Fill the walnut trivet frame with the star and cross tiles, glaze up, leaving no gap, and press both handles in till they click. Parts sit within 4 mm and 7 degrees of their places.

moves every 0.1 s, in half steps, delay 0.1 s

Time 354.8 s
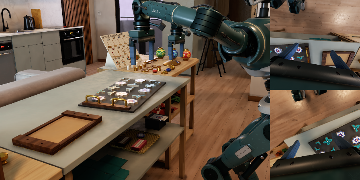C516 R558572638500600500438500422110e625527671 L506554526500600500438500422110e556514471

hold
R500494500 L500494500
R500482500e500482500 L500480500e500482500
R500464500e500464500 L500464500e500464500
R500452500e500454500 L500452500e500454500
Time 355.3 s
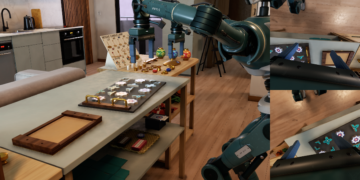C516 R558568638500600500438500422110e625523671 L506549526500600500438500422110e556510471

R500448500e499452498 L500448500e501450502
R500452500e499454498 L500454500e501454502
R500460500e500460500 L500462500e500460500
R500470500e500466500 L500470500e499466498
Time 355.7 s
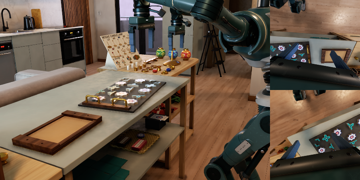C516 R558557638500600500438500422110e625513671 L506539526500600500438500422110e556500472

R500484500e501478502 L500484500e498480497
hold
hold
hold
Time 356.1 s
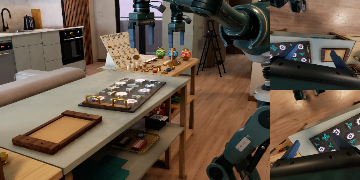C516 R558556638500600500438500422110e625511672 L506538526500600500438500422110e556497471

hold
hold
B501501504
B504504511
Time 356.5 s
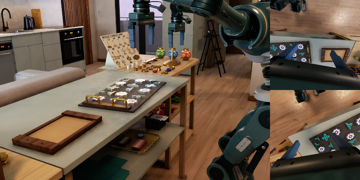C516 R558555638500600500438500422110e625511671 L506537525500600500438500422110e556497471

B508507521
B512510530
B516513539
B518516547
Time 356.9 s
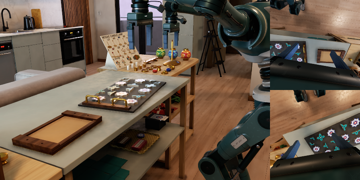C516 R545555630500600500445500417110e609511669 L504537513500600500445500417110e558497463

B521518555
B523521562
B525523568
R499500498 B527525572
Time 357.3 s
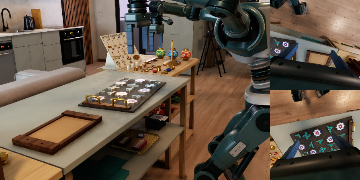C516 R522555608500600500461500408110e577511658 L502537486500600500461500408110e564497446

B528526576
B529527579
B530528581
B530528582
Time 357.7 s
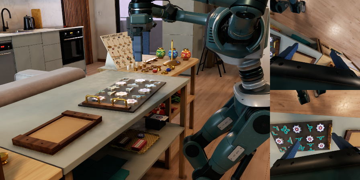C516 R497555575500600500484500401110e539511636 L507537451500600500484500401110e577497427

B530528581
B529527579
B528526576
B526525572
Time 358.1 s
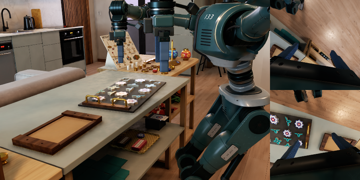C516 R481555535501600500508500400110e508511605 L520537418500600500508500400110e594497412

B525523568
B523521562
B521518555
B518515547
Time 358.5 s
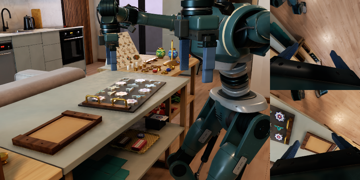C516 R476555502501600500526500404110e489511576 L536537394500600500526500404110e610497402

B515513539
B511510530
B508507521
B505504512
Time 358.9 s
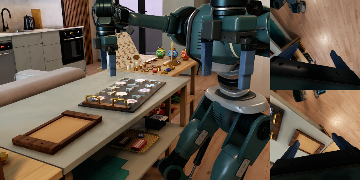C516 R476555486500600500536500407110e481511560 L546537384500600500536500407110e618497399

hold
hold
hold
hold
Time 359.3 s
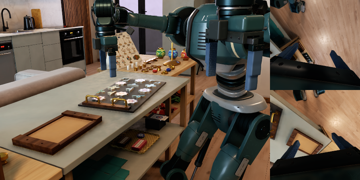C516 R476555485500600500536500407110e481511559 L547537383500600500536500407110e619497399

hold
R500494514500498500460
R501488535500496500460
R501486564500494500460
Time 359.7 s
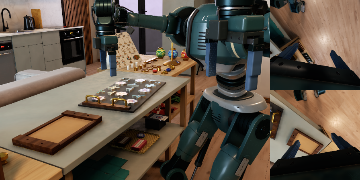C516 R476554488500600500538500407099e480510563 L547537383500600500536500407110e619497399

R502492590500490500460
R502498612500488500460
R503506625502486499460e507510623
R505514631502486499460e518512629
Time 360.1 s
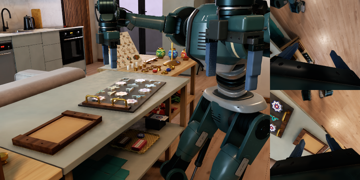C516 R476554511500600500545500411063e479512585 L547537383500600500536500407110e619497399

R503520632502486499460e529520627
R503524632502486499500e540524622
R504528629502486499500e552524619
R504534629502486499500e565524617
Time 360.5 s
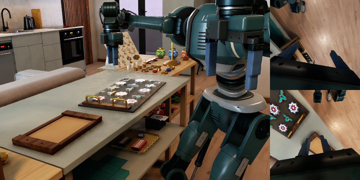C516 R476558539500600500554500416027e488516612 L547537383500600500536500407110e619497399

R504538629502486499500
R503538628502486499500
R503540625502484499500
R503542625502484499500
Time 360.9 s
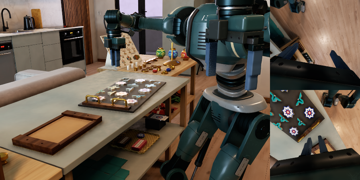C516 R476567566500600500563500423023e506522635 L547537383500600500536500407110e619497399

R503544625500486500500
R503546625500486500500
R503546625502486499500
R503544625502486499500e590500534
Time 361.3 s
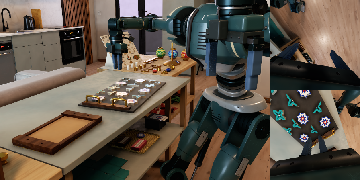C516 R477577593500600499571499430023e529523648 L547537383500600500536500407110e619497399

R503544625501486502500e584502526
R502544623501486502500e573500516
R503544625502486499500e557496510
R503544625502486499500e548496507
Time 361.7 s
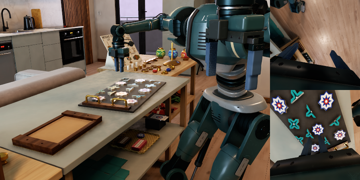C516 R477586620501600500578499438023e545523652 L547537383500600500536500407110e619497399

R503542625501484502500
R503540625501484502500
R503538625500486500500
R503536625500486500500
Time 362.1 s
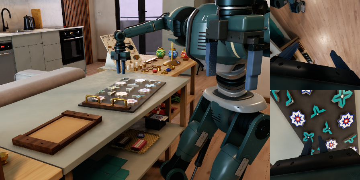C516 R478595648500600499584499446023e550522653 L547537383500600500536500407110e619497399

R502532626503486501500e491510501
R503530625503486501500
R502526619500486500500
R501522607500488500500
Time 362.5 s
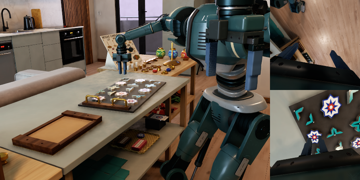C516 R478602675501600499589499455023e546523652 L547537383500600500536500407110e619497399

R497518590501488502500
R497518569501490502500
R497518550
R496520527503496501500
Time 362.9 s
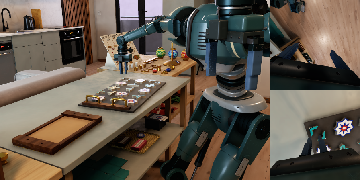C516 R478606691500600499592499461023e536525650 L547537383500600500536500407110e619497399

R497520509
R500512500500500500500
hold
R499500498
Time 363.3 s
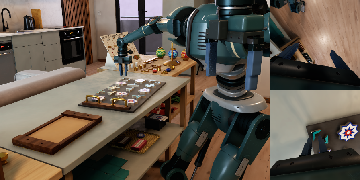C516 R478609692500600500592500462023e533526649 L547537383500600500536500407110e619497399

hold
hold
R497508499
R494514499
R493520500
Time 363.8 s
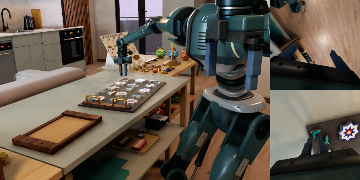C516 R477611692500600500593500462023e532526649 L547537383500600500536500407110e619497399

R494520502
R496520501
R499516503
R500510500
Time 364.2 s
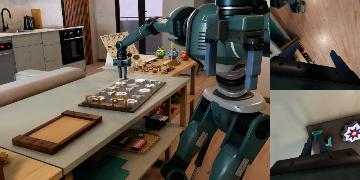C516 R477615692500600500592500462023e527527647 L547537383500600500536500407110e619497399

hold
hold
R500500500502500499484
hold
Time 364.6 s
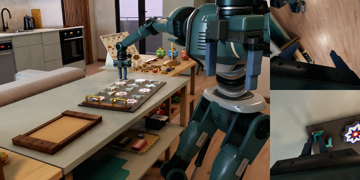C516 R477615692500600500592500462020e527527647 L547537383500600500536500407110e619497399

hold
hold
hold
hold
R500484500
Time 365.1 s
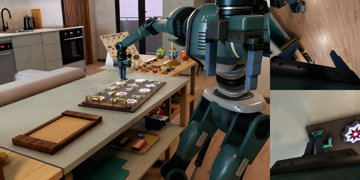C516 R477615692500600500592500462009e527527647 L547537383500600500536500407110e619497399

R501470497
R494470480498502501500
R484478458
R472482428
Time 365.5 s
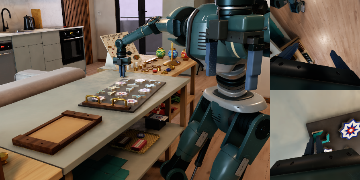C516 R475609688500600500592500461010e533525649 L547537383500600500536500407110e619497399

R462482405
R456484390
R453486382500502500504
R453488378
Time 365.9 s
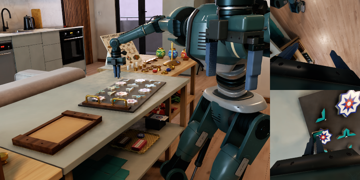C516 R466606665500600501592500461010e536524650 L547537383500600500536500407110e619497399

R453488378
R453488378
R453488378
R453490378500502500500
